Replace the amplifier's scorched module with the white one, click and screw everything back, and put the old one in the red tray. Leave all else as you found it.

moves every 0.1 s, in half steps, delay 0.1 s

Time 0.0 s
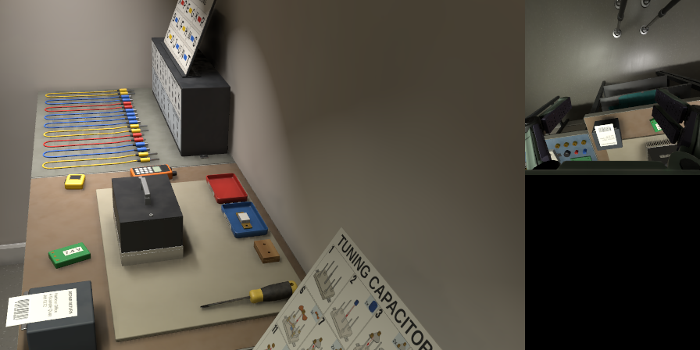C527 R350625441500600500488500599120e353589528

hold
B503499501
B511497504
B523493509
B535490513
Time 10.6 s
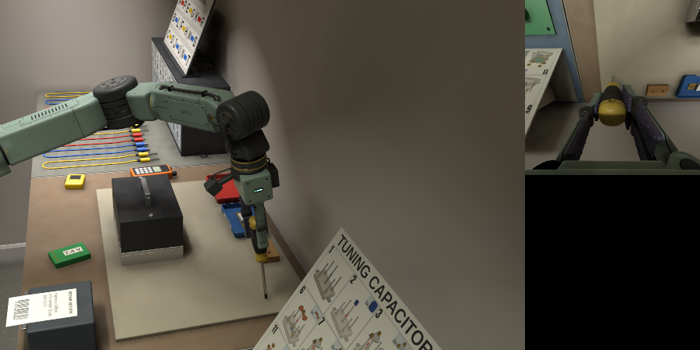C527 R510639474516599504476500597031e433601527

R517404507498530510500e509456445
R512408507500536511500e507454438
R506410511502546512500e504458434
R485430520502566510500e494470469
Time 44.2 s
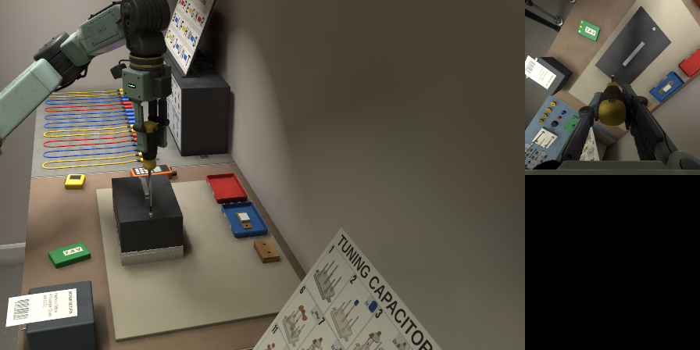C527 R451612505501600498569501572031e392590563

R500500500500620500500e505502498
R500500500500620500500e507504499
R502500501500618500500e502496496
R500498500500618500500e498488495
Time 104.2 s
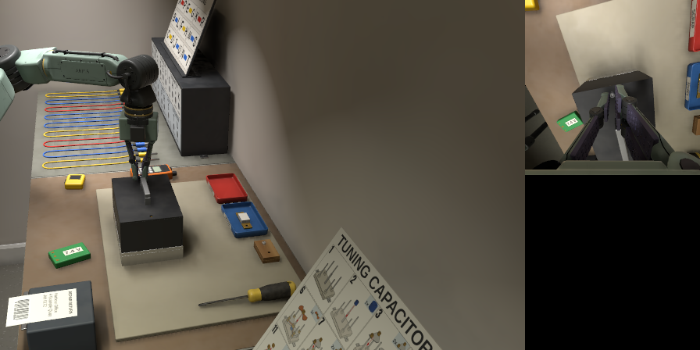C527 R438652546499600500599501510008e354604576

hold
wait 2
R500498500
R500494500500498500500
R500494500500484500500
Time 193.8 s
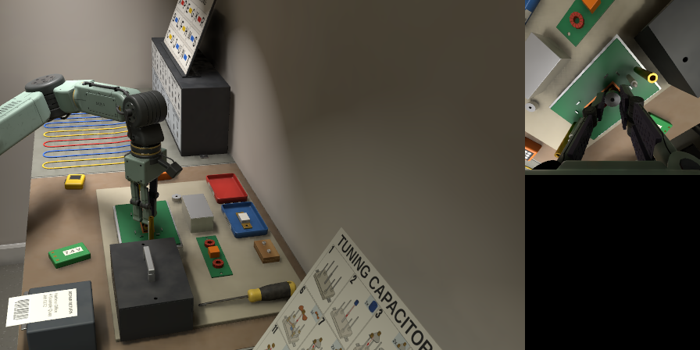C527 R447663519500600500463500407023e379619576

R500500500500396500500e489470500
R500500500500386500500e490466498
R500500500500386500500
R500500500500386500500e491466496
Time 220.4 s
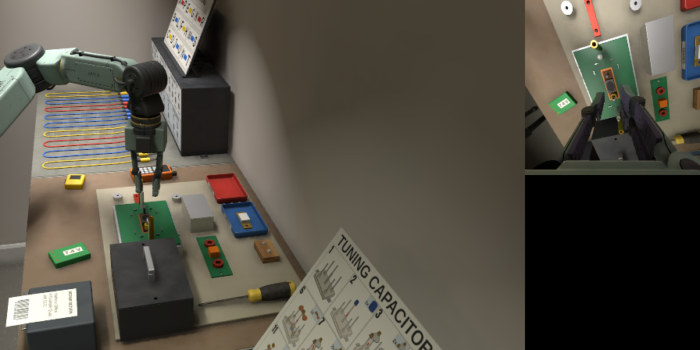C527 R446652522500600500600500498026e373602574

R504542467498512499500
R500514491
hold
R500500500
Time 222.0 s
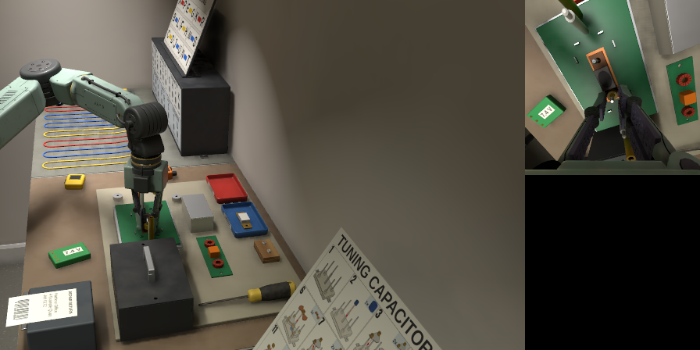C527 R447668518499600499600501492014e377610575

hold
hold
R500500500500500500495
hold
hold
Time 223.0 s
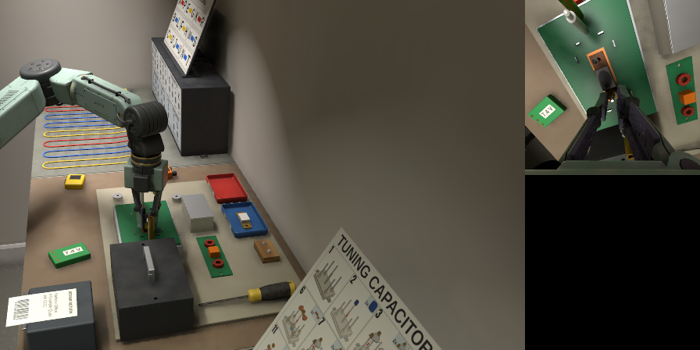C527 R447665518499600499600501492014e377608575

R505408513e493456491
R520430546
R534464578
R542490599e491510505
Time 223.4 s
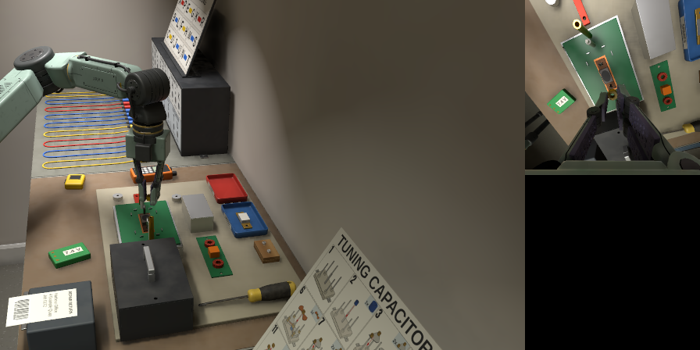C527 R450649525499600499600501492014e375603574

R543500602e494508504
R542500603e501510503
R543502602e506508501
R545502602
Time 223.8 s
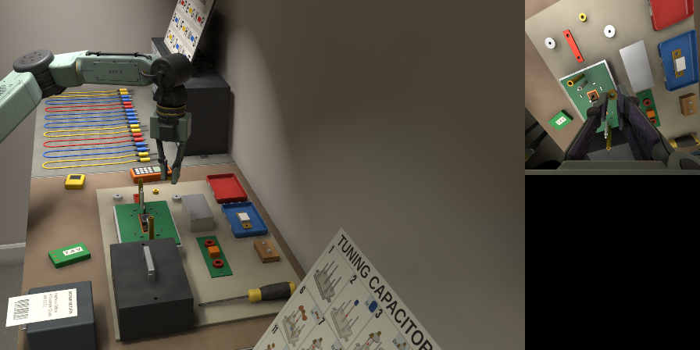C527 R459648547499600498600501492014e375605574

R542504599
R539516595
R536536588e525518498
R526568557e510526502
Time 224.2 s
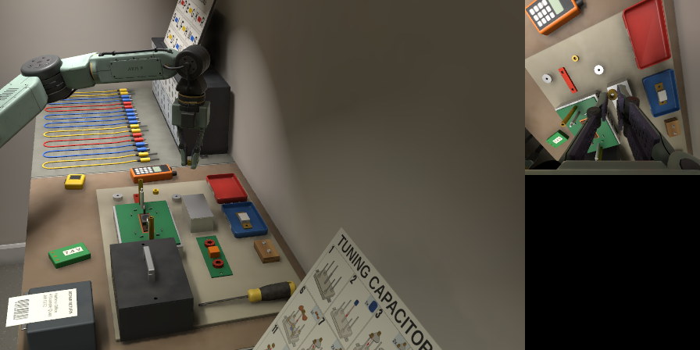C527 R468651568499600498600501492014e381609574

R513596525
R504606506
R500602500
R498576499e493536506
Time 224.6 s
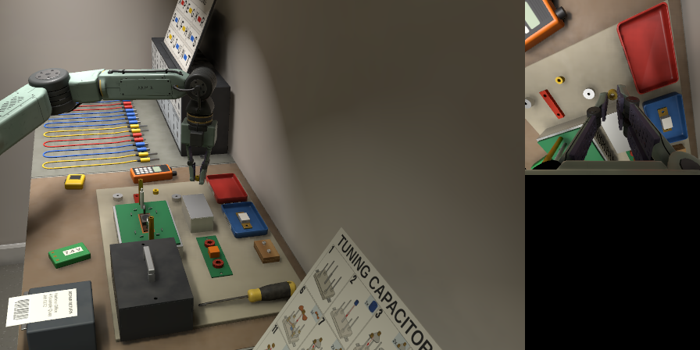C527 R470671574499600499600501492014e381620575

R498548499e492518503
R500520500
hold
R500502500
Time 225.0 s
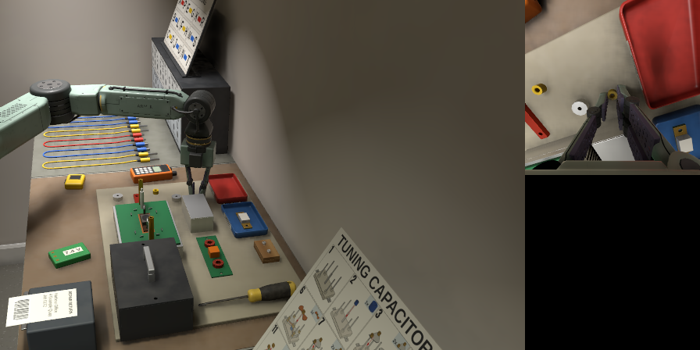C527 R470679574499600499600501492014e380622576

hold
R500502500500500500512
hold
hold
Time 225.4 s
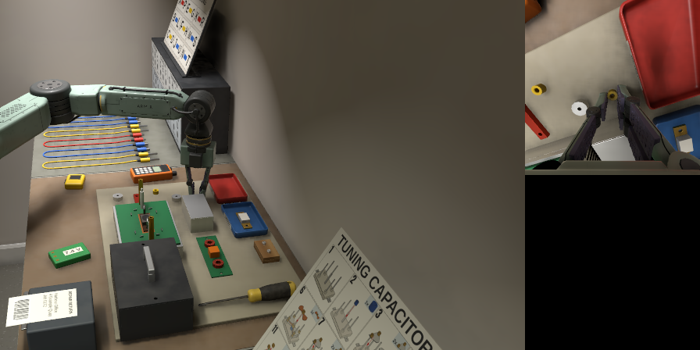C527 R470680574499600500600501492020e380622576

hold
R502494501
R502460501
R500420500
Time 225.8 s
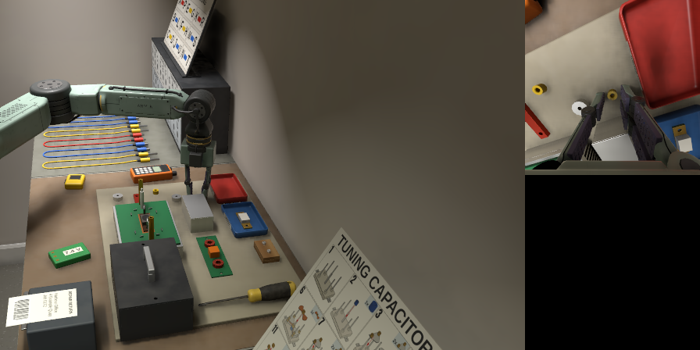C527 R470676574499600499600501492026e380621576

R500398500e501444492
R499400497500498500507
R494408484500496500500
R484422467500492500500
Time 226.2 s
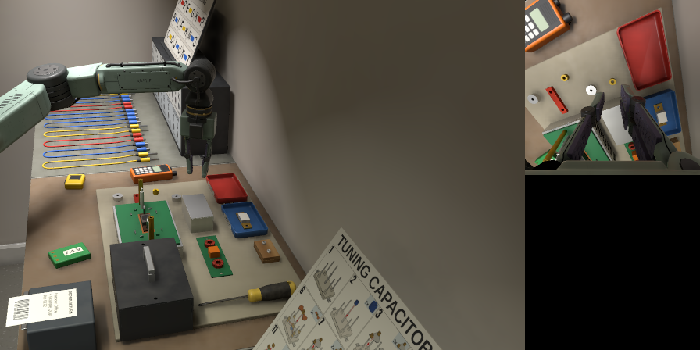C527 R469655572500600500600500494032e381610574

R470456443500486500500e478470499
R459486423500482500500e468480504
R452498414499480502500e467488505
R451500411499480502500e472488503
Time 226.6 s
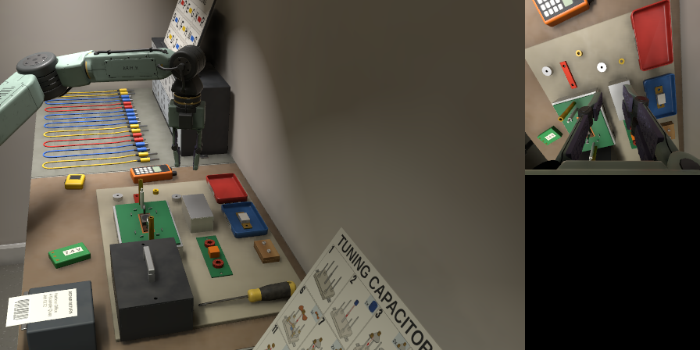C527 R461649557500600500600500506033e374605574

R453502412499480502500e478488501
R452502409499478502500e480488500
R452502409497478501500e486486498
R454508415497480501500e488484497
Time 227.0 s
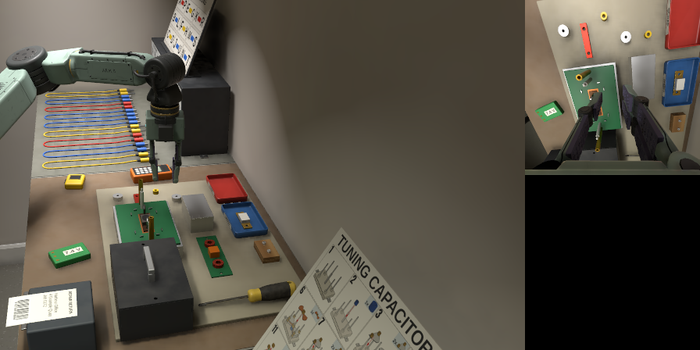C527 R451649537500600501598500522033e370602574

R462534431497484501500
R474556449497488501500
R488542473
R495516491
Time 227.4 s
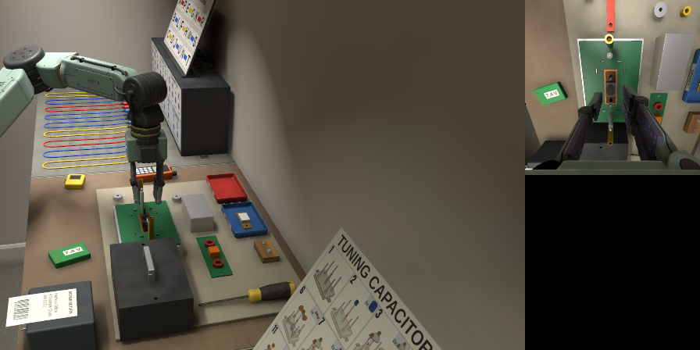C527 R445657526500600500595500531033e369603575

R498502499500500500500
R500500500
R500504500
R500520500
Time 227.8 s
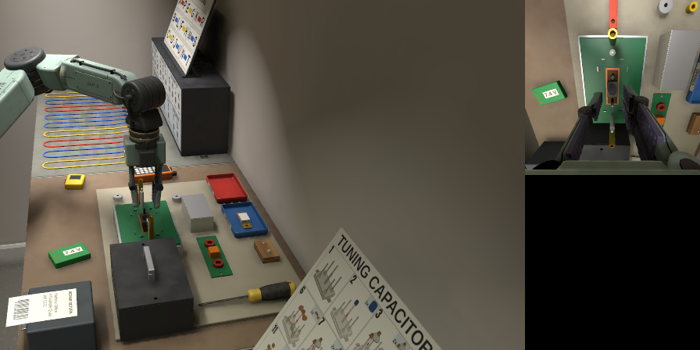C527 R445658526500600500595500531033e369603575

R500540500
R501550498e502520505
R500546500e498512504
R500528500e498510504
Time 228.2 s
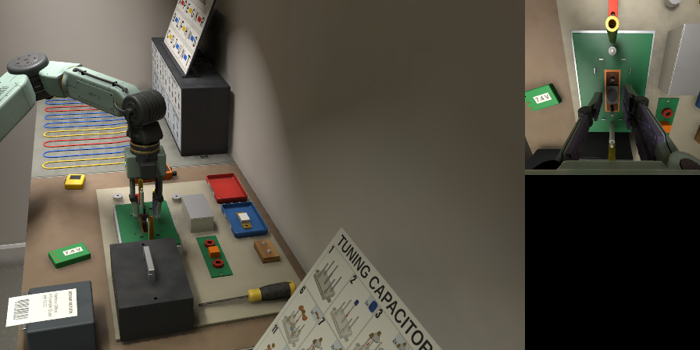C527 R445667526499600500595501531033e370607576

R500510500
hold
R500500500500500500479
hold
hold
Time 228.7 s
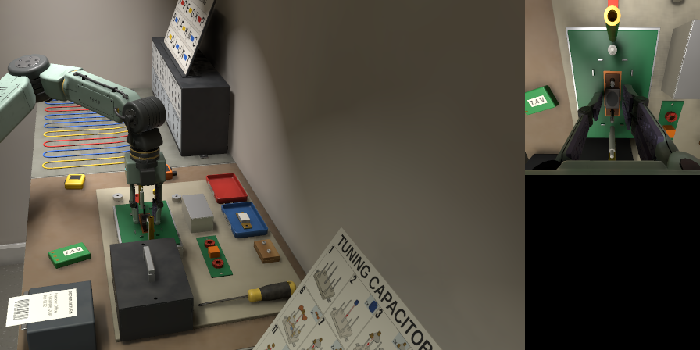C527 R445668526499600500595501531031e370608576

hold
hold
hold
hold
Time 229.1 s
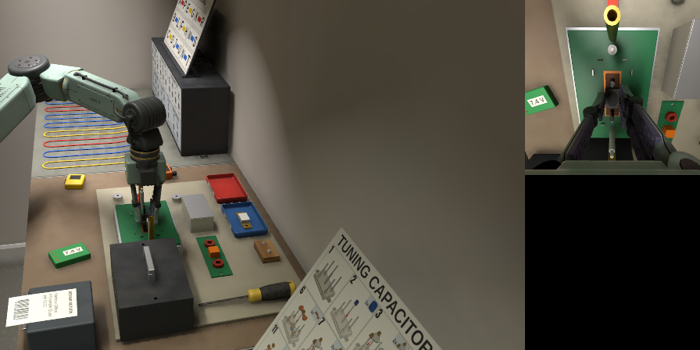C527 R445668526499600500595501531021e370608576

hold
hold
hold
R500478500
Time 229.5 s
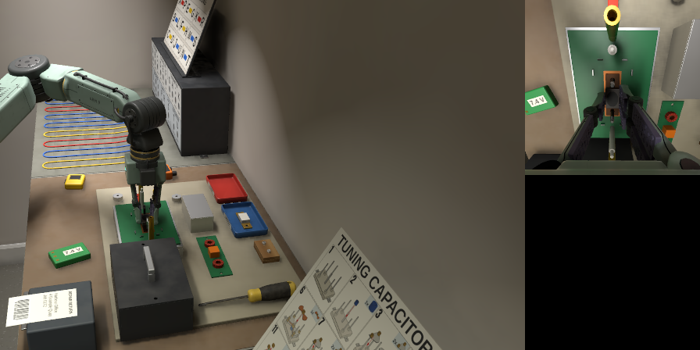C527 R445668526499600500595501531021e370608576

R500454500
R500428500e495462491
R504410506
R521426531
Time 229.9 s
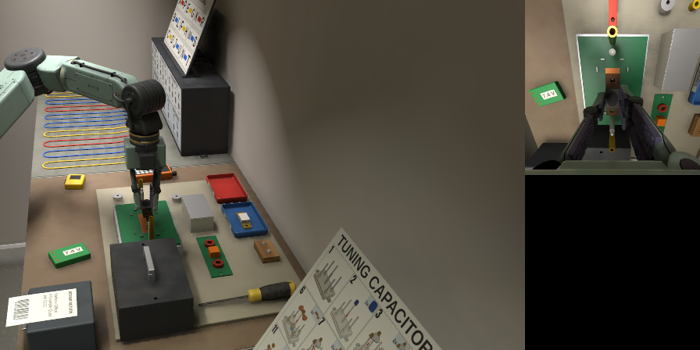C527 R445654526500600500595500531021e369601574

R542454560
R554482576e519502497
R559496585e523504497
R561500585e528508497
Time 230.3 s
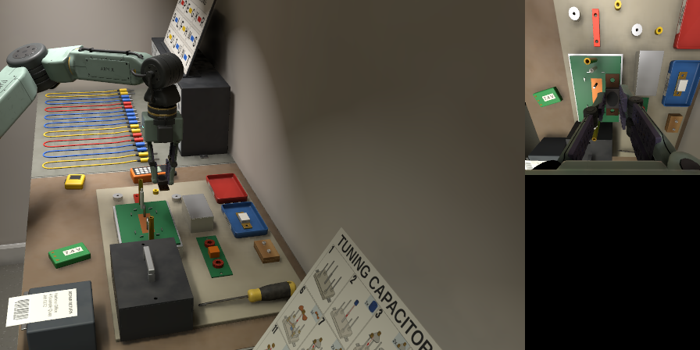C527 R456647542499600499595501531021e373601574

R561502585e530510496
R562502588e538508493
R562502588e539508491
R561502585e547508488
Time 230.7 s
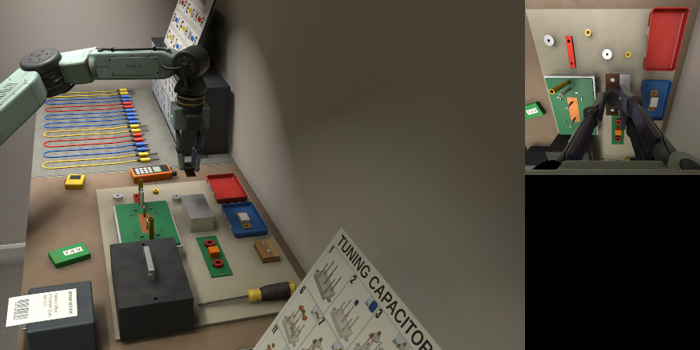C527 R469647560499600499595501531021e381603572

R562502588e551508483
R560502587e560506478
R560506587e567508472
R555526578e567518472
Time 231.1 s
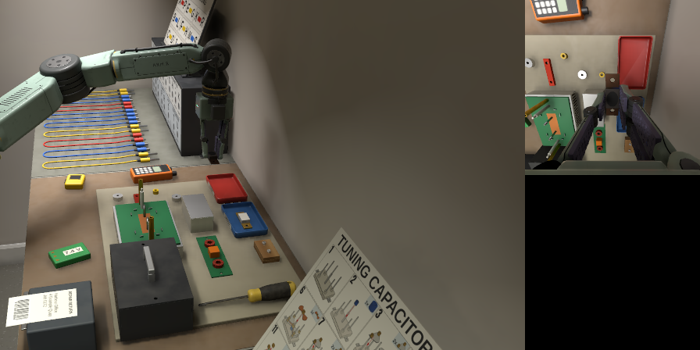C527 R482648579499600498595502531021e395605567

R548548566e559528475
R528576541e525538493
R511588516e500540509
R503564503e489530510
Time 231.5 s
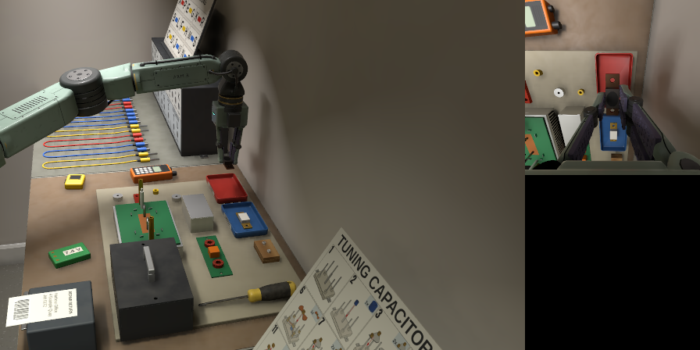C527 R488662589499600499595501531021e403612565

hold
hold
hold
R503534497
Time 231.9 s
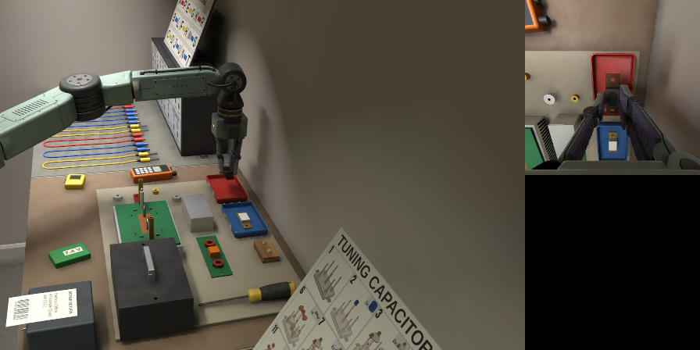C527 R489665589500600500595500531021e402614565

R506562496
R506562496
R501542498
R498520499
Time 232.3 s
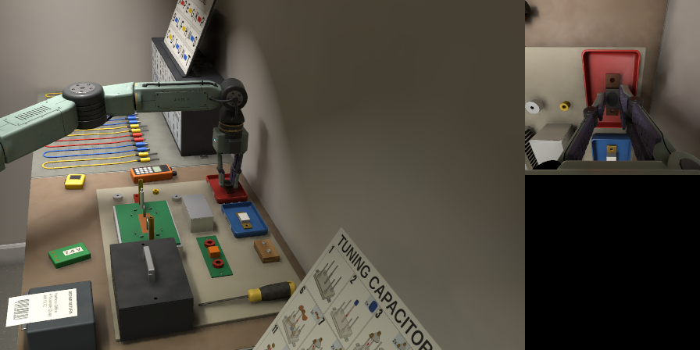C527 R489677588499600500595501531021e402620566

hold
R500502500
hold
R500502500500500500512
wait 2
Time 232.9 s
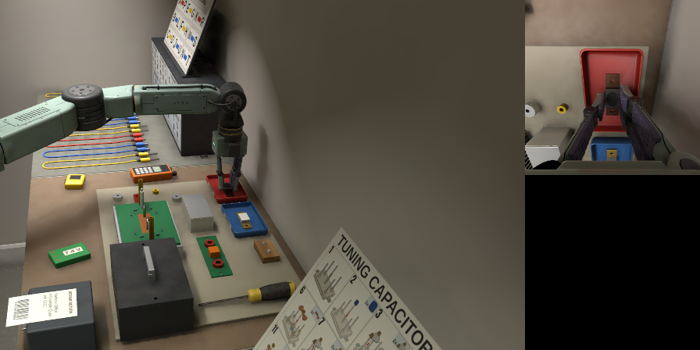C527 R489678588499600500595501531023e402621566

hold
R500492500
R502460496
R505430489e504458491
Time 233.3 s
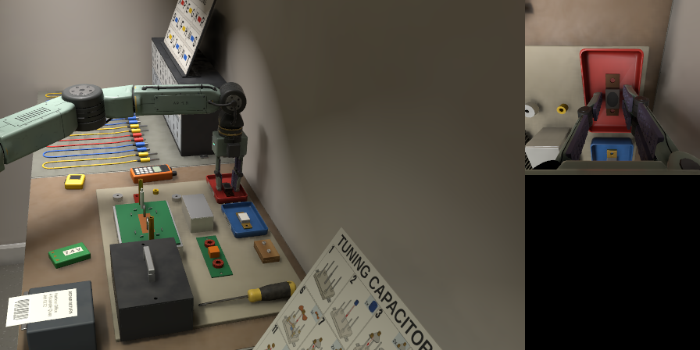C527 R489677588499600500595501531033e402621566

R513440460
R520468428
R527490412
R528498410e517492486
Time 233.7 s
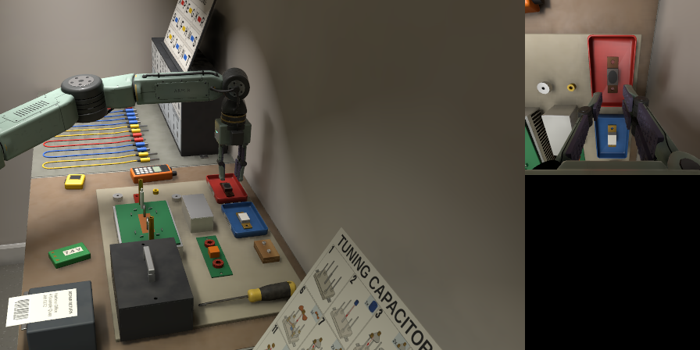C527 R493666577500600500595500531033e404614564

R526500409
R526500409
R527508412
R525514422e524502480
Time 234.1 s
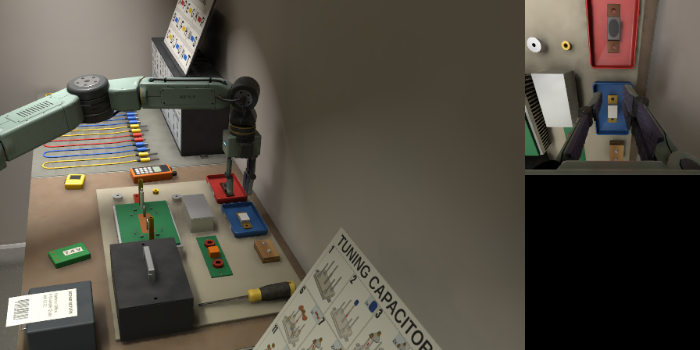C527 R499666557499600500595500531033e410614560

R514510452e514502488
Re503502497
hold
R499500502
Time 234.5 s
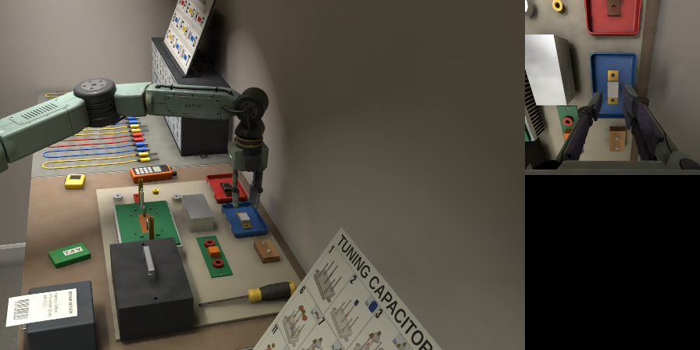C527 R501667549500600500595500531033e412614558

R500504500
R500520500
R502536501
R502546501
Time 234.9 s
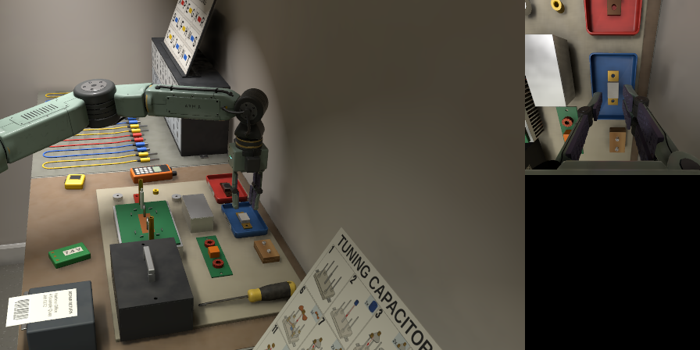C527 R501670549499600500595501531033e412616559

R500542500
R500526500
R500508500501500498500
hold
